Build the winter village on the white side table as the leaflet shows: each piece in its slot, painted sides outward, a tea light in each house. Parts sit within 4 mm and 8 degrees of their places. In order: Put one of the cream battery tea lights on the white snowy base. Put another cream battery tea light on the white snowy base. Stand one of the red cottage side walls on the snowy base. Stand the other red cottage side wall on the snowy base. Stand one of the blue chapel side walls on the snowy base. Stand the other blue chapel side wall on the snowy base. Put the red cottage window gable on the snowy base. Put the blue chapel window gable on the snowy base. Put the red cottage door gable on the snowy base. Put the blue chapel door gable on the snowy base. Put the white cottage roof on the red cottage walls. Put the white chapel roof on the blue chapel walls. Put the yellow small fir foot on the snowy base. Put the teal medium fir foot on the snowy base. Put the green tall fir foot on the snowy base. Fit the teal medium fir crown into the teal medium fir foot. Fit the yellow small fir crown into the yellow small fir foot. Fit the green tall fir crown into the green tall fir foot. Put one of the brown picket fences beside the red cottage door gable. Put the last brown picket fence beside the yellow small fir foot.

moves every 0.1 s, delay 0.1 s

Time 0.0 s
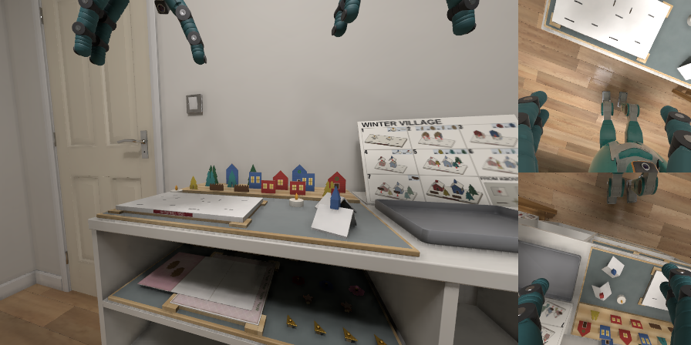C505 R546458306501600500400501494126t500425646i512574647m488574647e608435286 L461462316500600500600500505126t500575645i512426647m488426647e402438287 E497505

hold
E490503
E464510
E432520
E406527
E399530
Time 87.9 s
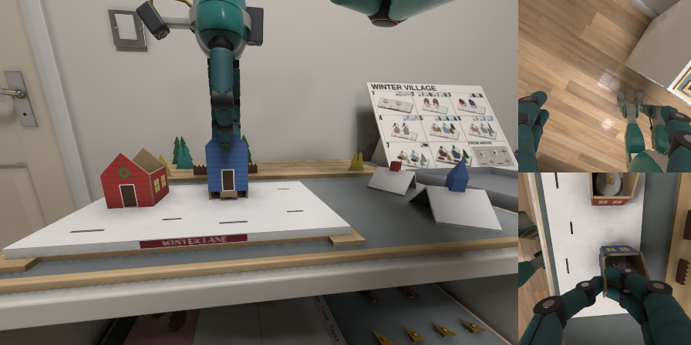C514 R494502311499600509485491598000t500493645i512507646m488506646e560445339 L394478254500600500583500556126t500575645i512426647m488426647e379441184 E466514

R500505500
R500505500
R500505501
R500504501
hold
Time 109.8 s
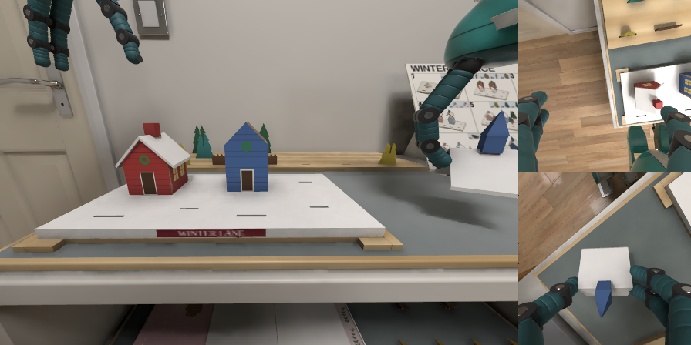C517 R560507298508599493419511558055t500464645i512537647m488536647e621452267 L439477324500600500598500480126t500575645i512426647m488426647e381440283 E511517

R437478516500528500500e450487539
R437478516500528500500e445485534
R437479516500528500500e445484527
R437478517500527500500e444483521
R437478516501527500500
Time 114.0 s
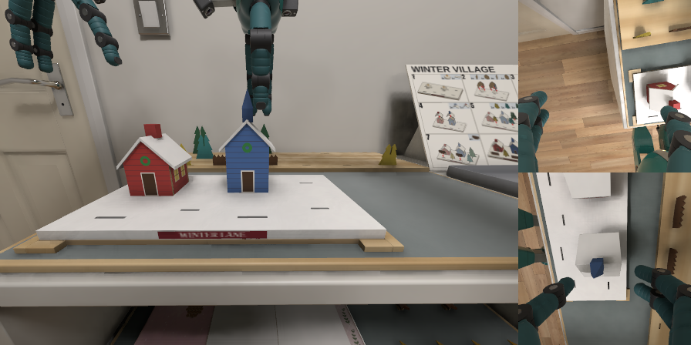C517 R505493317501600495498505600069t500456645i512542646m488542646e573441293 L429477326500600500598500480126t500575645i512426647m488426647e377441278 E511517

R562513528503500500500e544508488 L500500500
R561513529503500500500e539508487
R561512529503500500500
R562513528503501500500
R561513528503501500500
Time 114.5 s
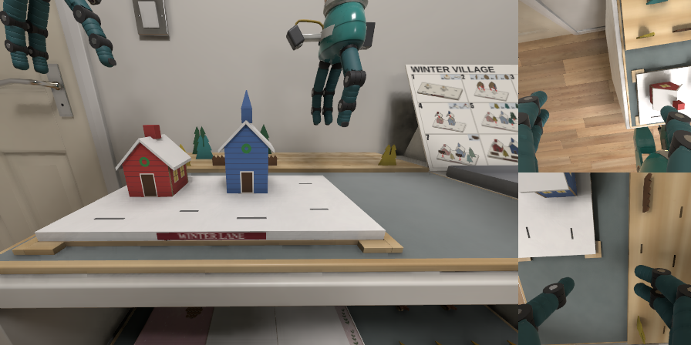C517 R541500333500600501499499600069t500456645i512542646m488542646e599447285 L428477326500600500598500480126t500575645i512426647m488426647e377441277 E511517

R561512529503500500500
R559512528503500500500
R554511525503500500500e515507491
R542508519503500499500e509503494
R528505512502500499500
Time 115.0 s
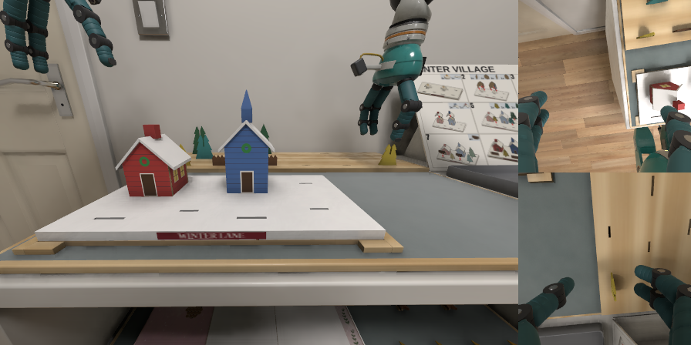C517 R569506347499600505499495600069t500456645i512542646m488542646e607452280 L428477326500600500598500480126t500575645i512426647m488426647e377441277 E511517

R513502506
hold
hold
R499500500
hold
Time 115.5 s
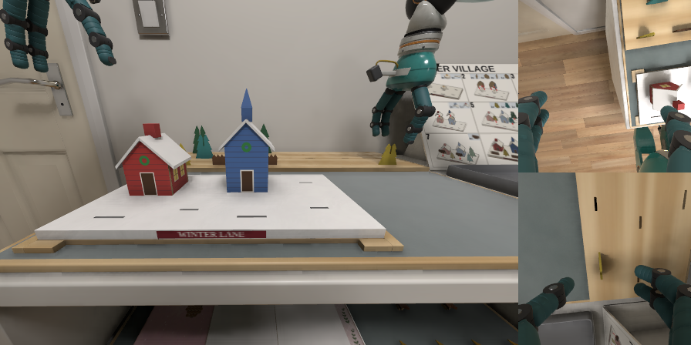C517 R577507350500600507499493600069t500456645i512542646m488542646e609452279 L428477326500600500598500480126t500575645i512426647m488426647e377441277 E511517

hold
R499506499t500509500i500491500m500491500
R499512498t500512500i500488500m500488500
R500518498t500512500i500488500m500488500
R500520499t500512500i500488500m500488500
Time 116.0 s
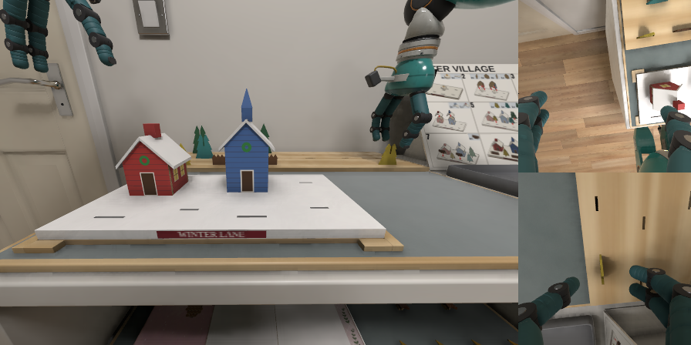C517 R577510350500600507499493600053t500464645i512534646m488534646e609454279 L428477326500600500598500480126t500575645i512426647m488426647e377441277 E511517

R500518500t500512500i500488500m500488500
R500515500t500504499i500497499m500497499
R500509500t500513496i500490497m500490497
Rt500502500i500499500m500499500
Rt500512497i500490498m500490498
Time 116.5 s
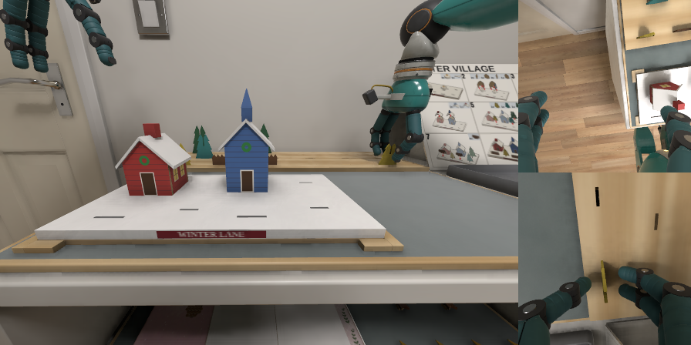C517 R577518350500600507499493600026t500479644i512522645m488522645e610458279 L428477326500600500598500480126t500575645i512426647m488426647e377441277 E511517

Rt500498502i500501502m500501502
Rt500504500i500497500m500497500
Rt500498502i500501501m500501501
Rt500502501i500497501m500497501
Rt500502501i500497501m500497501
Rt500504501i500496501m500496501
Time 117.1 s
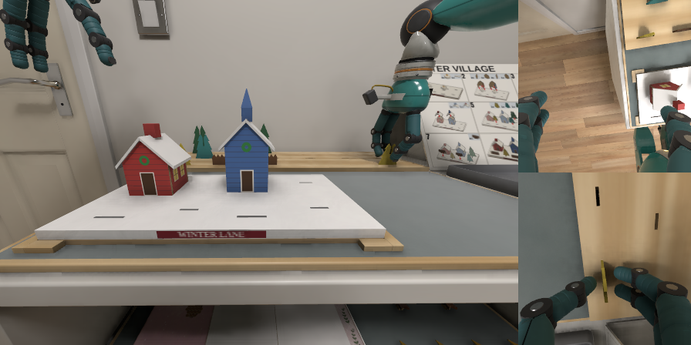C517 R577518350500600507499493600019t500482645i512518646m488518646e610458279 L428477326500600500598500480126t500575645i512426647m488426647e377441277 E511517

Rt500504500i500495500m500495500
Rt500505500i500494500m500494500
Rt500505500i500494500m500494500
Rt500505500i500494500m500494500
Rt500505500i500494500m500494500
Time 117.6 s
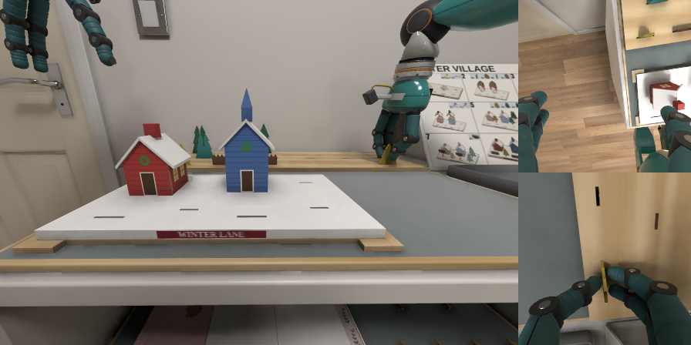C517 R577518350500600507499493600005t500489646i512511647m488511647e610458279 L428477326500600500598500480126t500575645i512426647m488426647e377441277 E511517

R500498500t500505500i500494500m500494500
R500490500t500508496i500493497m500493497
R498481499t500519489i500485492m500485492
R488476493t500528481i500478487m500478487e499484498
R476474486e499483498
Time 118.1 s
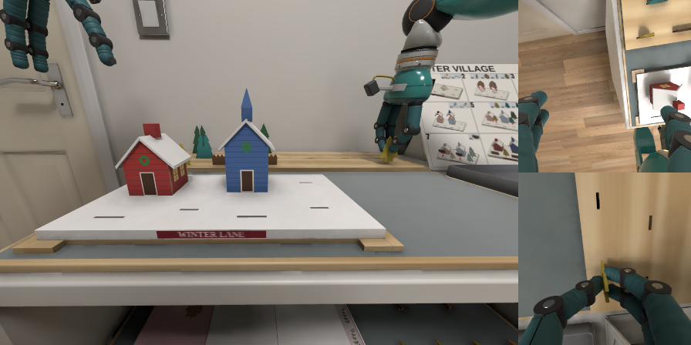C517 R576512349500600507499493600000t500493645i512507647m488507647e610456279 L428477326500600500598500480126t500575645i512426647m488426647e377441277 E511517

R462476478t500527483i500478488m500478488e497487499
R451480471e493489503
R446482468i500477487m500477487e488487506
R445482468e485485507
R445483468
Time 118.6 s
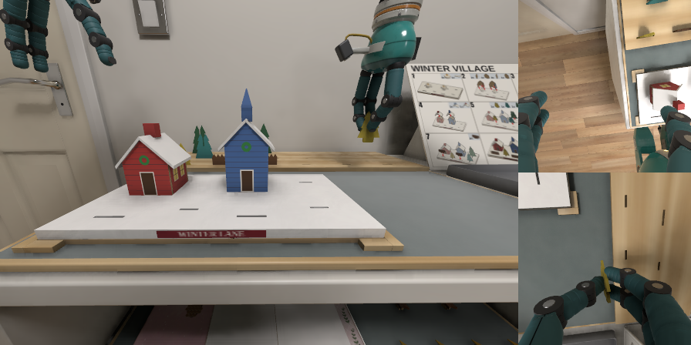C517 R552500335501600508499492600000t500493644i512507646m488507646e606448280 L428477326500600500598500480126t500575645i512426647m488426647e377441277 E511517

R445482468
R446483468
R446481468
R445482468e464482511
R445482468e462481509
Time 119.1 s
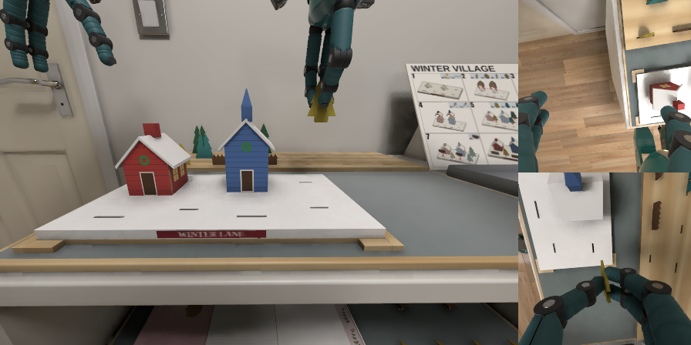C517 R522490317501600508499492600000t500493644i512507646m488507646e593440286 L428477326500600500598500480126t500575645i512426647m488426647e377441277 E511517

R446482468e460482507
R447483468e456483505
R447488469e454485503
R450495471
R461510477
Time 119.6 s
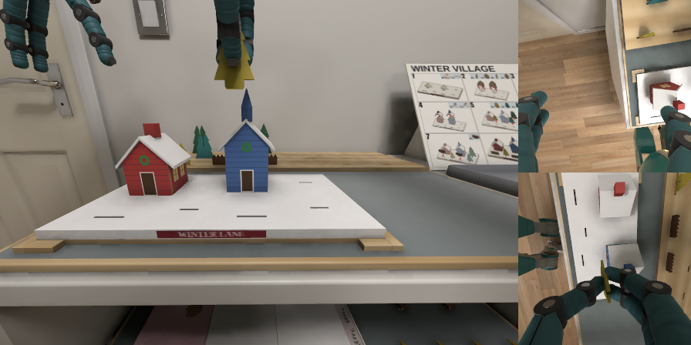C517 R493482300501600508499492600000t500493644i512507646m488507646e569430289 L428477326500600500598500480126t500575645i512426647m488426647e377441277 E511517

R474525484
R487531492
R495531497
R498530499
R500529499500500501500
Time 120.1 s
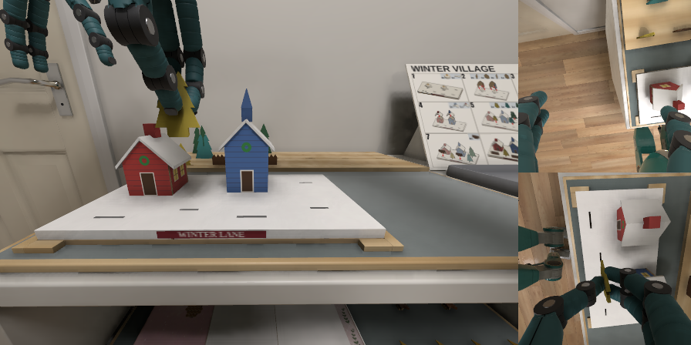C517 R483496294501600508499492600000t500493644i512507646m488507646e556435292 L428477326500600500598500480126t500575645i512426647m488426647e377441277 E511517

R500528500e500512504
R500528500
R500524500
R500520500
R500512500
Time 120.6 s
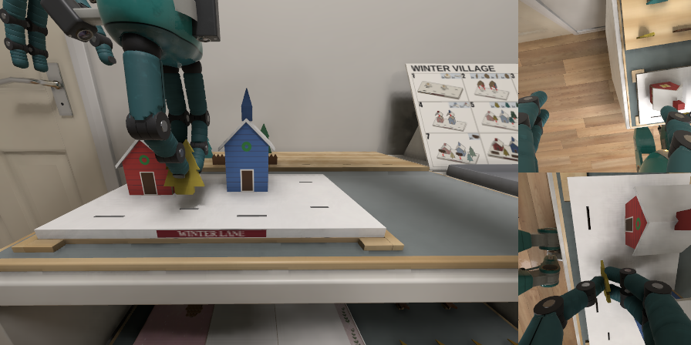C517 R483511294500600508499492600000t500493644i512507646m488507646e556443295 L428477326500600500598500480126t500575645i512426647m488426647e377441277 E511517

hold
hold
hold
R501500500502500500500
R501501500504500500500
R501501499505500499500
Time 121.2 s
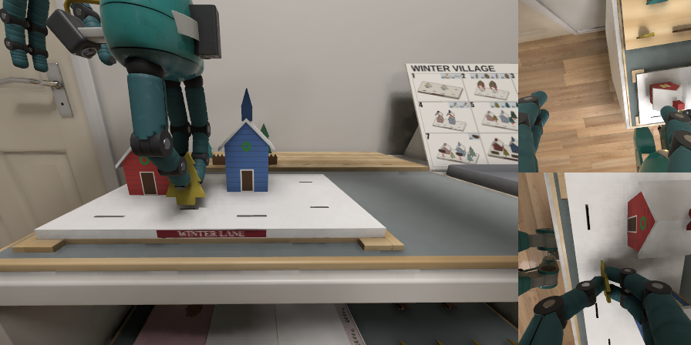C517 R483512294500600509499491600000t500493644i512507646m488507646e556443295 L428477326500600500598500480126t500575645i512426647m488426647e377441277 E511517

R500501499504500499500
R500503500
R500505501
R500505500t500526485
R500505500
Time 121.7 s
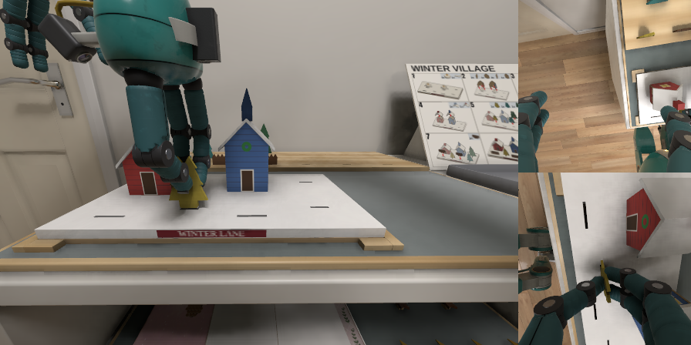C517 R483514294501599514499486599000t500493644i512507646m488507646e555443295 L428477326500600500598500480126t500575645i512426647m488426647e377441277 E511517

R500505500
R500505500
R500504500
hold
hold
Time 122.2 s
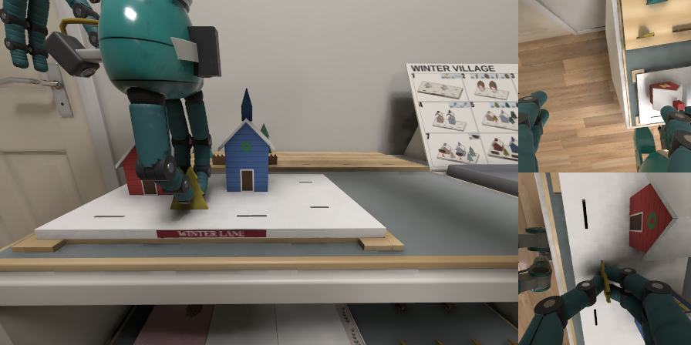C517 R483516294501599514499486599000t500493645i512507646m488507646e555444295 L428477326500600500598500480126t500575645i512426647m488426647e377441277 E511517

Rt500520489i500482491m500482491 Lt500496500i500504500m500504500
Rt500507497i500494498m500494498 Lt500488500i500512500m500512500
Rt500499500i500501500m500501500 Lt500488500i500512500m500512500
Rt500498500i500502500m500502500 Lt500490500i500511500m500511500
Rt500497500i500503500m500503500 Lt500493500i500511500m500511500
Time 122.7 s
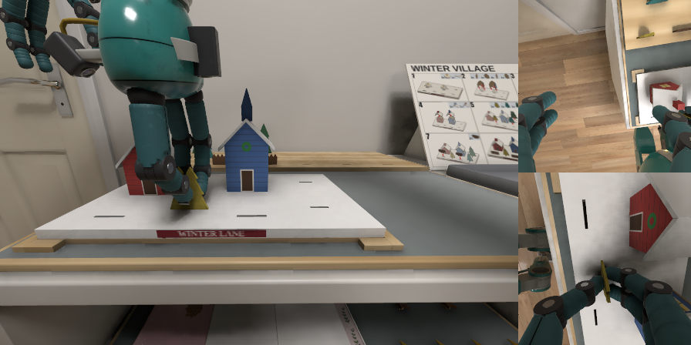C517 R483516294501599514499486599000t500492645i512508647m488508647e555444295 L428477326500600500598500480109t500564646i512438647m488438647e377441277 E511517

Rt500496500i500504500m500504500 Lt500494500i500511500m500511500
Rt500494500i500506500m500506500 Lt500494500i500511500m500511500
Ri500504500m500504500 Lt500494500i500511500m500511500
Lt500493500i500511500m500511500
Lt500492500i500511500m500511500
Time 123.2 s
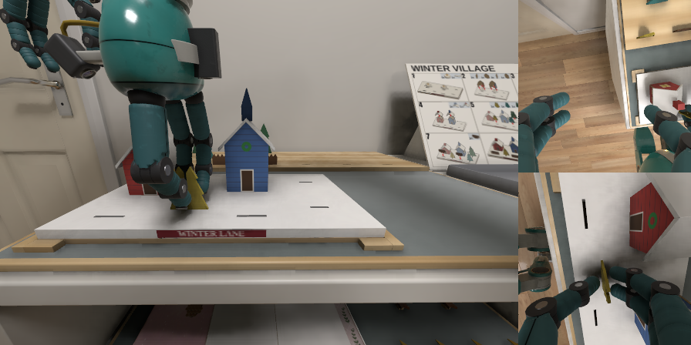C517 R483516294501599514499486599012t500485645i512514647m488514647e555444295 L428477326500600500598500480082t500554646i512455647m488455647e377441277 E511517

Lt500491500i500512500m500512500
Lt500491500i500512500m500512500
Lt500491500i500512500m500512500
Lt500492500i500512500m500512500
Lt500489500i500513500m500513500
